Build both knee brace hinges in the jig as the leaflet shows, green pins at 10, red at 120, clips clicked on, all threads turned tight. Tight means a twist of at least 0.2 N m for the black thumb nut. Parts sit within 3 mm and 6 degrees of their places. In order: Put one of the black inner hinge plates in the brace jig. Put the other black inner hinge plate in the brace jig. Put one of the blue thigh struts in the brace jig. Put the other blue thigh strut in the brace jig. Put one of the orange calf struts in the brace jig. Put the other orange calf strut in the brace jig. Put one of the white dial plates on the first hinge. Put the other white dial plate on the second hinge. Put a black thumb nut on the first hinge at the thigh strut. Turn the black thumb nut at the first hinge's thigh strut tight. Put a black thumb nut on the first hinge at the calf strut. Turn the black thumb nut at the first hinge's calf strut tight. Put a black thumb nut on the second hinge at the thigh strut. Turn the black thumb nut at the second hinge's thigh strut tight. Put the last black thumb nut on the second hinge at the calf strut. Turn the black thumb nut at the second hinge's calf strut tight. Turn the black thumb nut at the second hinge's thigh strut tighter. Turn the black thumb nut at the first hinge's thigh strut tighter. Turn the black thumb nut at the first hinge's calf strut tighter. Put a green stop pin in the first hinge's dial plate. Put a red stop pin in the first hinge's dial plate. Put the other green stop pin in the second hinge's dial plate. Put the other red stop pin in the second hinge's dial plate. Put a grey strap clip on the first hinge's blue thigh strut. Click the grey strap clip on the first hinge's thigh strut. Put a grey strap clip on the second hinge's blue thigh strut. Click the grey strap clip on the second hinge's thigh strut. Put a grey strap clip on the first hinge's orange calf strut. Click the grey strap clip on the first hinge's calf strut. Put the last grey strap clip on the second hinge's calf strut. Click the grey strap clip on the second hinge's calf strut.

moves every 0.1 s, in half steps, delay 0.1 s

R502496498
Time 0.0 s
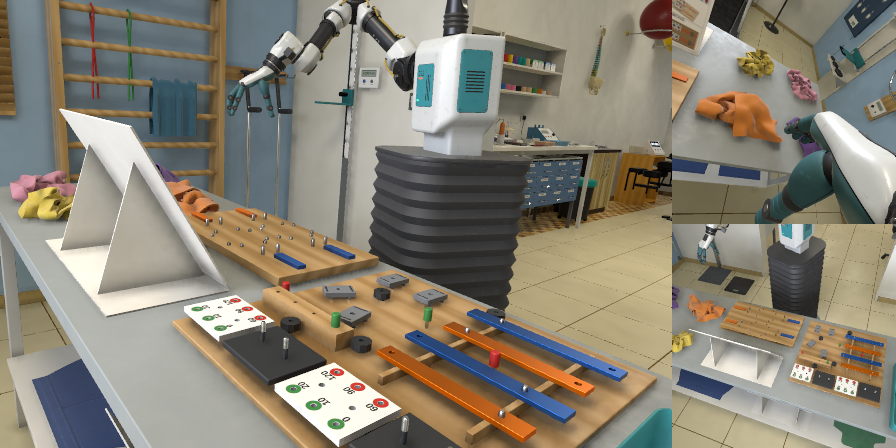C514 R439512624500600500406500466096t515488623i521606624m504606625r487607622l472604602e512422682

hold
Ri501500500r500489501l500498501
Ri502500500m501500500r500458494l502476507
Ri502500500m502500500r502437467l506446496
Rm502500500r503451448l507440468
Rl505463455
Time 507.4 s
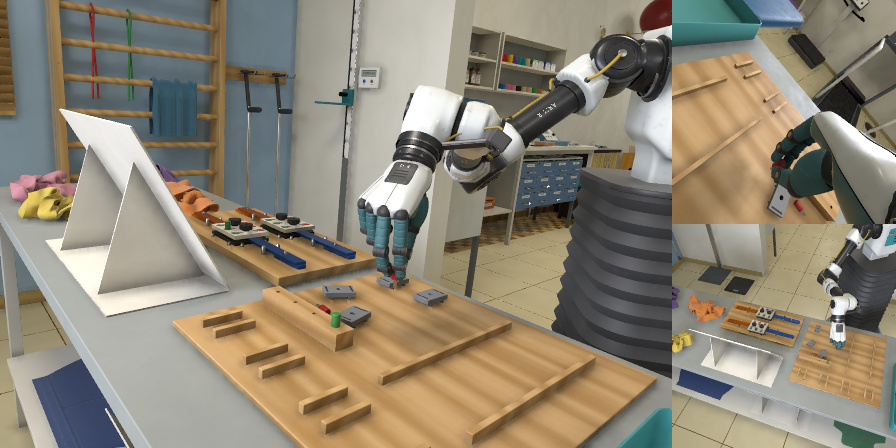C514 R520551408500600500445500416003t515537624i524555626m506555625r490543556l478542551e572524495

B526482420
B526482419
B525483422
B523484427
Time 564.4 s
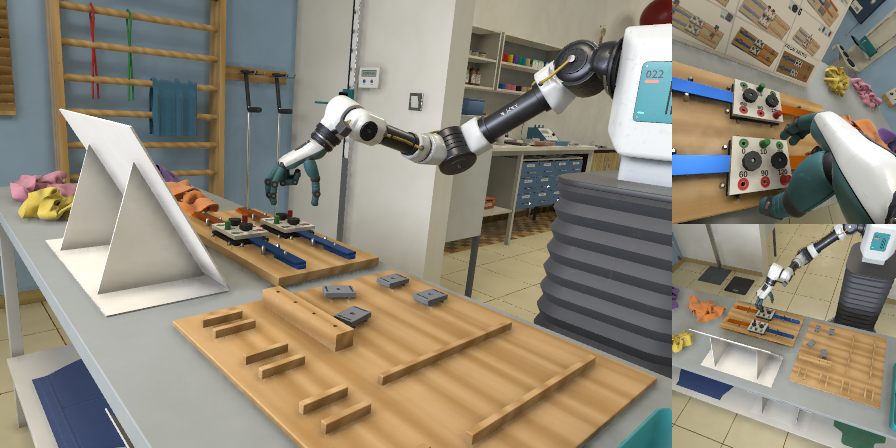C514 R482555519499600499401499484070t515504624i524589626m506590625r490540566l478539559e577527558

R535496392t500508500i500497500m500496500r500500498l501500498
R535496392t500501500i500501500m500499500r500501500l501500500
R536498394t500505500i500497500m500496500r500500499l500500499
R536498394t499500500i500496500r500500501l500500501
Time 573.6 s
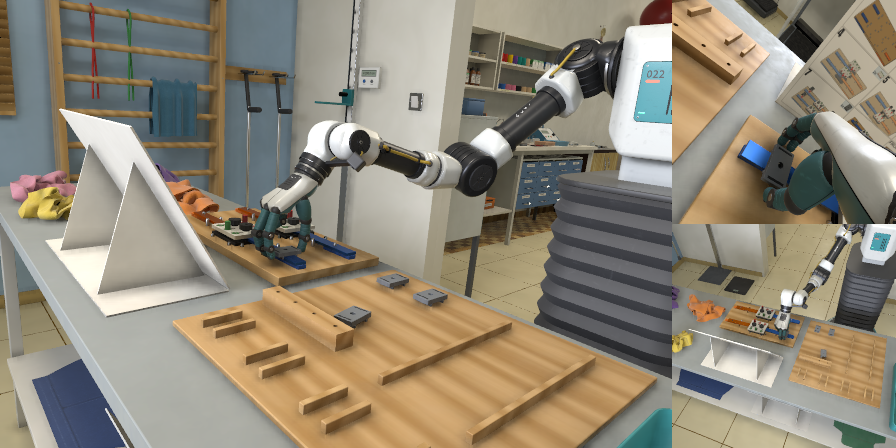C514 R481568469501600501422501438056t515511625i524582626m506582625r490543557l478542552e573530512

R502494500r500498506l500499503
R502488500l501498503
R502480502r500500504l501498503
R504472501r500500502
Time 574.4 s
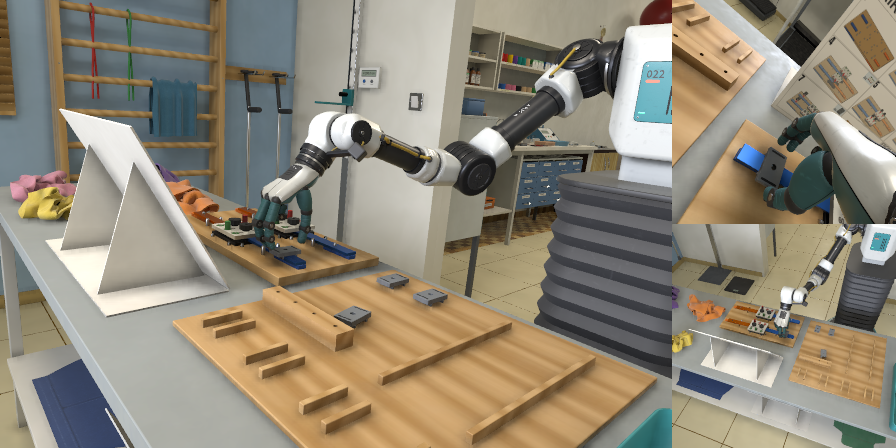C514 R481563470501600500422500438055t515512625i524582626m506582625r490541566l479539559e573529513

Rt500512500i500488500m500488500
hold
Rt500511500i500488500m500488500
Rt500511500i500494500m500492500
Rt500506500i500494500
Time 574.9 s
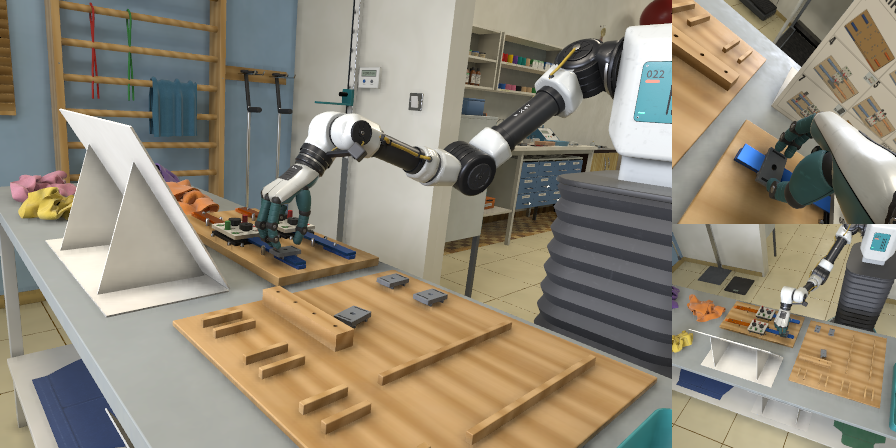C514 R481563470501600500422500438032t515523625i524570626m506570625r490541566l478539560e573529513

Rt500504500i500494500m500495500
Rt500502499i499497499m500498499
Rt501508498i499496499m500496499r500500499l500500499
R502500500t500503499m500498499r500499500l501500500
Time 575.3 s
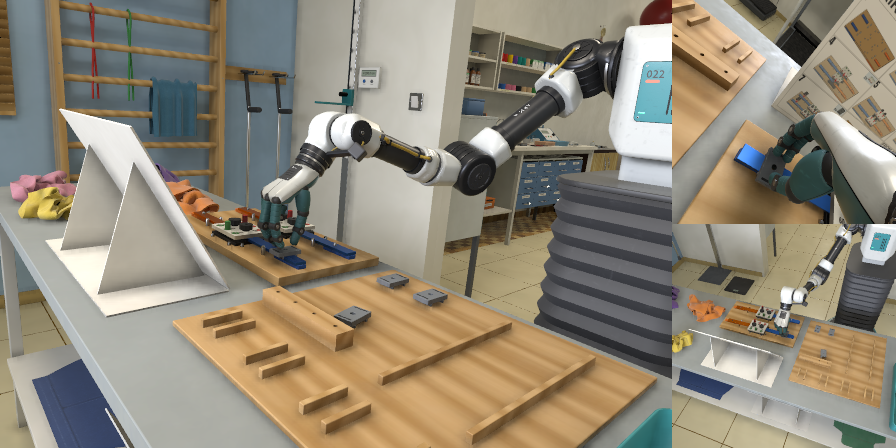C514 R481563470501600500422500438018t515530624i524563625m506563625r490541566l478539560e573529513

R502504500t500507498i500496499m500497499r500500498l501500498
R502508500t501509497i500494498m500495498r500500497l501500497
R502510500t500496501i500502501m500502501r500500501l500500501
R504512501t499493502l500500502
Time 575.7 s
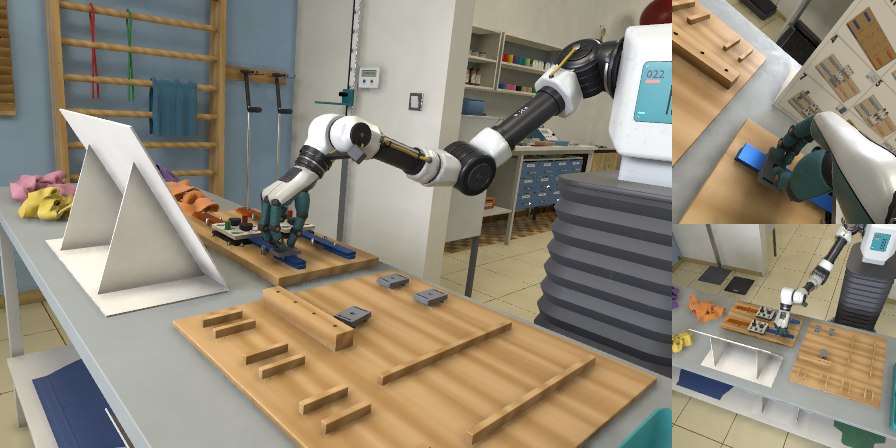C514 R481565469501600500422500438006t516538622i523558624m506559624r490540564l479539558e573529513

R504512501t499492503m500504502
R504518501t499493503i501506502
R504522501t499491503i501506502m500503502
R504524501t499491502i502507502
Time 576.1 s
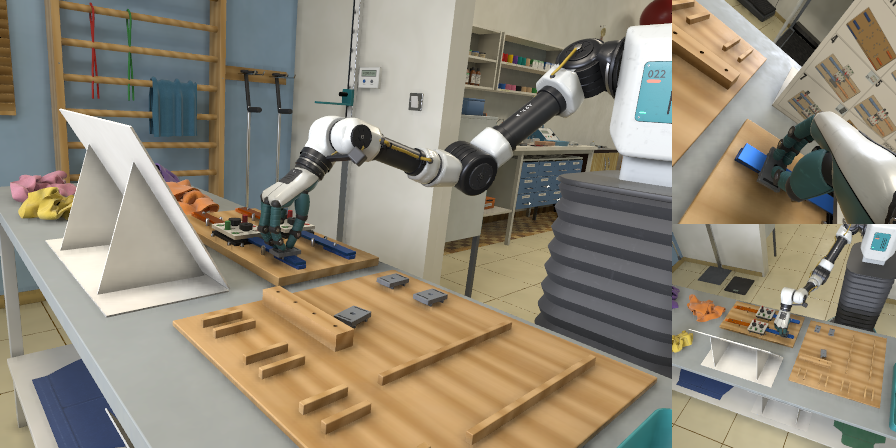C514 R481565469500600499422499438008t516537623i523558624m506560624r490540566l479539560e573529513

Rt499490502m500503501
Rt499489502i501507501m500503501
Rt499488502m500504501
R507524503t498487503
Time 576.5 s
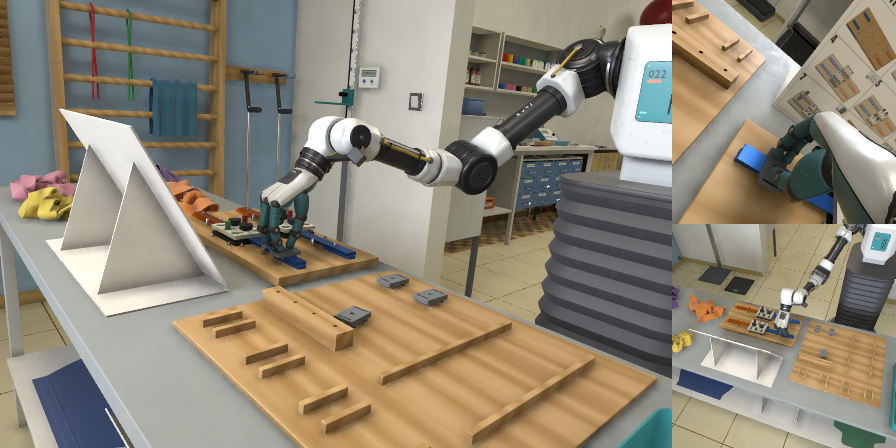C514 R481565469499600499422499438011t516536623i524561625m506561625r490540566l479539560e573529513

Rt498487503i501506502
Rt498486503m501503502
R507522503t498485503
R507506503t498485503
R511488502t498478502i501512501m500509501
R526474497t498465499i501524499m500523500
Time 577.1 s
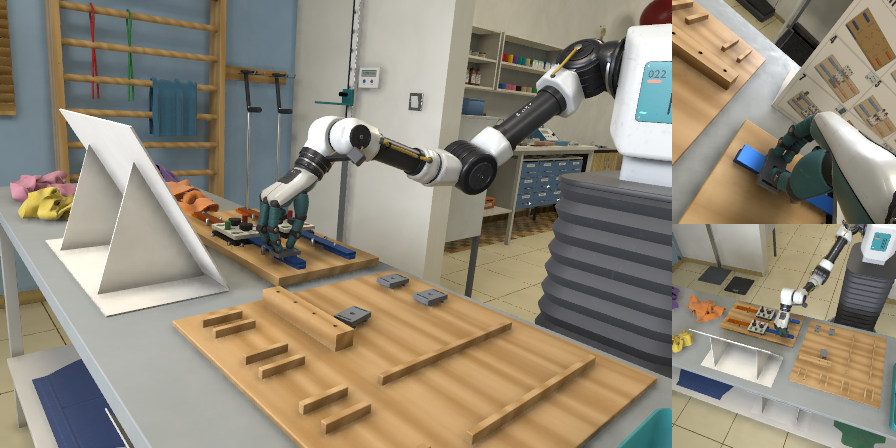C514 R481565469500600499422499438016t515532625i524564626m507563626r490540566l479539560e573529513

R545464490t500468496i499520498m500525498
R580470479t501491498i499510499m500513499
R603484473500498502500t501506500i499500500m500502500
R616496469t501511501m500497500
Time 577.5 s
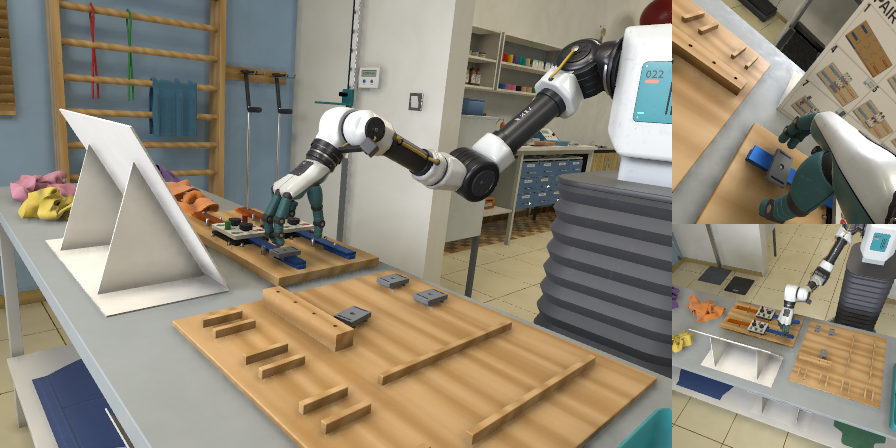C514 R489560468500600500422500438074t514498623i524586625m507587625r490540566l479539560e577534514

R616498467
R616498467t500503500
R616498467502498498500
R608498470
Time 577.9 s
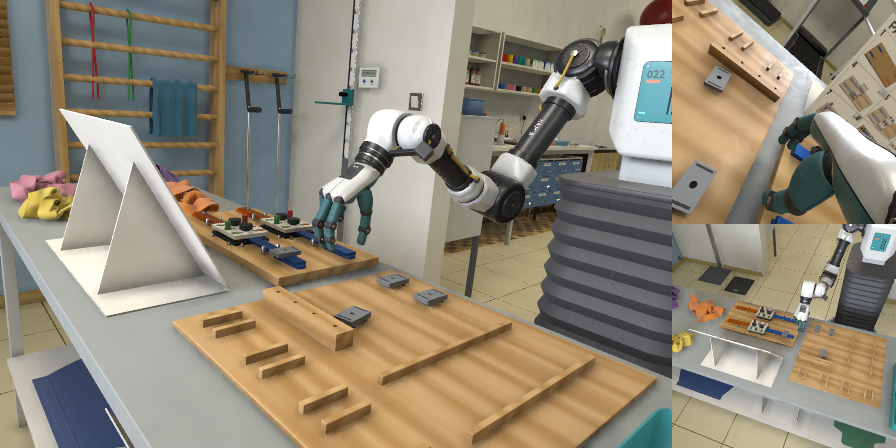C514 R511560461499600499422499437061t515509624i524584625m507585625r490540566l479539560e593545512

R597500474
R564512482
R533522490
R510520498
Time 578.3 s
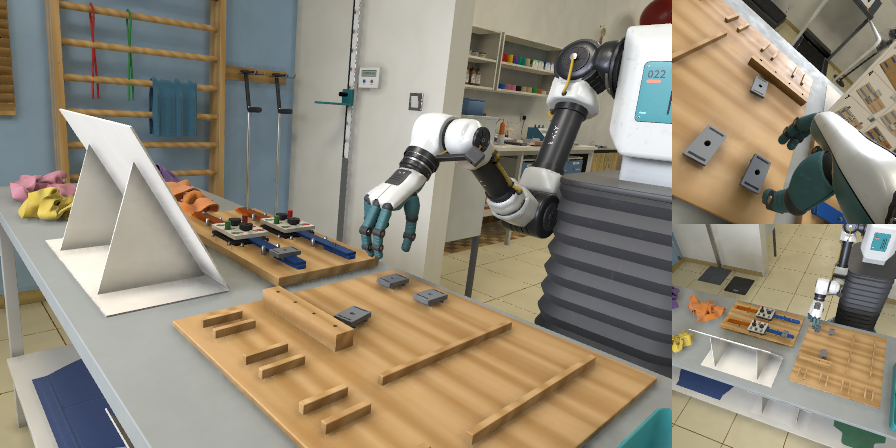C514 R530561456500600500422500437060t515509624i524584625m507585625r490540566l479539560e609550505

R504508499
hold
hold
hold
